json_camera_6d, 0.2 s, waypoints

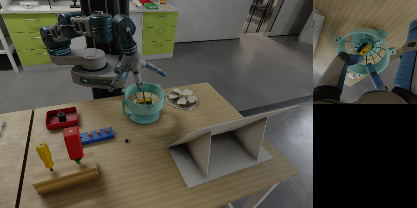R -79 -87 844, 14 72 67, -27 -63 73, 14, tips 0 -17 158, 124 0 138, 0 16 158, -124 0 138. Base. Camera 654, 8 -78 -62
{"arm": {"position": [-0.079, -0.087, 0.844], "rotation": [-0.953, 0.284, -0.106, -0.268, -0.628, 0.731], "gripper": 0.014, "thumb": [0.000, -0.017, 0.158], "index": [0.124, 0.000, 0.138], "middle": [0.000, 0.016, 0.158], "ring": [-0.124, 0.000, 0.138]}, "base": [0.000, 0.000, 0.000]}

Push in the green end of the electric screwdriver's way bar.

{"arm": {"position": [-0.075, -0.099, 0.827], "rotation": [-1.000, -0.002, -0.025, -0.018, -0.636, 0.772], "gripper": 0.015, "thumb": [0.000, -0.017, 0.158], "index": [0.124, 0.000, 0.138], "middle": [0.000, 0.016, 0.158], "ring": [-0.123, 0.000, 0.138]}, "base": [0.000, 0.000, 0.000]}
